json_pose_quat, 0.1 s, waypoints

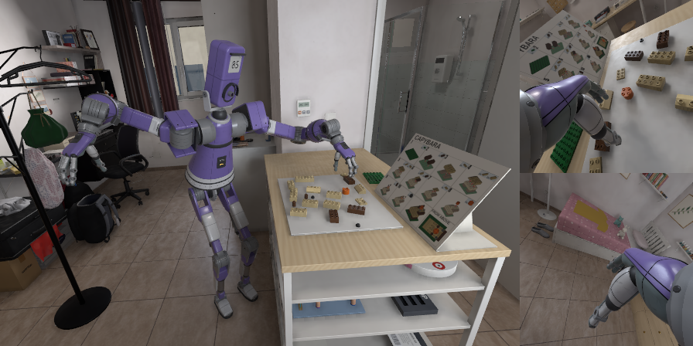R 209 -572 266, 0 0 -100, 54 -84 1, 96, tips 15 -12 123, 21 106 124, 4 106 125, -13 107 122. L 504 400 82, 0 0 -100, -100 6 0, 78, tips 15 0 125, 24 -93 126, 6 -94 125, -10 -40 66. Base. Camera 1183 -564 553, -76 53 -38, 60 80 -6
{"right": {"position": [0.209, -0.572, 0.266], "rotation": [0.003, 0.959, 0.283, 0.000], "gripper": 0.096, "thumb": [0.015, -0.012, 0.123], "index": [0.021, 0.106, 0.124], "middle": [0.004, 0.106, 0.125], "ring": [-0.013, 0.107, 0.122]}, "left": {"position": [0.504, 0.400, 0.082], "rotation": [0.003, -0.686, 0.728, 0.001], "gripper": 0.078, "thumb": [0.015, 0.000, 0.125], "index": [0.024, -0.093, 0.126], "middle": [0.006, -0.094, 0.125], "ring": [-0.010, -0.040, 0.066]}, "base": [0.000, 0.000, 0.000]}

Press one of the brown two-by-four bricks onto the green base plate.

{"right": {"position": [0.209, -0.573, 0.265], "rotation": [0.002, 0.959, 0.284, -0.001]}, "left": {"position": [0.504, 0.400, 0.064], "rotation": [0.003, -0.685, 0.728, 0.001], "ring": [-0.010, -0.040, 0.064]}, "base": [0.000, 0.000, -0.001]}
